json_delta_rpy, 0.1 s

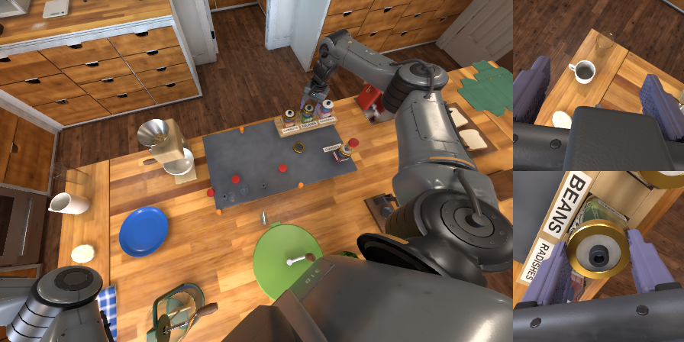R 492 -600 1030, 0 0 -100, 94 34 0, 58. L 685 472 1423, 71 0 -70, 0 -100 0, 94. Base. Head -39 69. Camera 203 -36 1688, 28 -23 -93, -63 -77 0

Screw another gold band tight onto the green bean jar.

{"right": {"grip": 0.77}}
